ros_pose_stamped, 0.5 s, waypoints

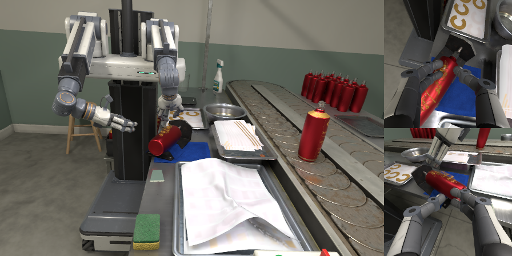R 422 99 153, -34 85 -41, 93 38 1, 9, tips 0 -14 146, 12 13 147, -12 13 146. L 312 245 156, -61 2 -79, -18 97 16, 20, tips 0 19 146, 12 -18 147, -12 -18 146. Camera 1325 284 529, -92 5 -38, 3 100 7
right_pose: {position: {x: 0.4223, y: 0.0994, z: 0.1525}, orientation: {x: -0.465, y: -0.698, z: -0.307, w: 0.450}}
right_gripper: {position: 0.0092}
right_thumb: {thumb_x: 0.0000, thumb_y: -0.0137, thumb_z: 0.1456}
right_index: {index_x: 0.0115, index_y: 0.0127, index_z: 0.1467}
right_middle: {middle_x: -0.0115, middle_y: 0.0125, middle_z: 0.1463}
left_pose: {position: {x: 0.3116, y: 0.2445, z: 0.1565}, orientation: {x: 0.114, y: -0.940, z: -0.047, w: 0.317}}
left_gripper: {position: 0.0197}
left_thumb: {thumb_x: 0.0000, thumb_y: 0.0192, thumb_z: 0.1459}
left_index: {index_x: 0.0115, index_y: -0.0175, index_z: 0.1468}
left_middle: {middle_x: -0.0115, middle_y: -0.0177, middle_z: 0.1464}

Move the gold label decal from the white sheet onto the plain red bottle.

right_pose: {position: {x: 0.4224, y: 0.0994, z: 0.1524}, orientation: {x: -0.465, y: -0.698, z: -0.307, w: 0.450}}
right_gripper: {position: 0.0099}
right_thumb: {thumb_x: 0.0000, thumb_y: -0.0140, thumb_z: 0.1457}
right_index: {index_x: 0.0115, index_y: 0.0130, index_z: 0.1470}
right_middle: {middle_x: -0.0115, middle_y: 0.0127, middle_z: 0.1463}
left_pose: {position: {x: 0.3120, y: 0.2335, z: 0.1534}, orientation: {x: -0.081, y: -0.936, z: -0.052, w: 0.339}}
left_gripper: {position: 0.0201}
left_thumb: {thumb_x: 0.0000, thumb_y: 0.0195, thumb_z: 0.1460}
left_index: {index_x: 0.0115, index_y: -0.0179, index_z: 0.1469}
left_middle: {middle_x: -0.0115, middle_y: -0.0176, middle_z: 0.1466}
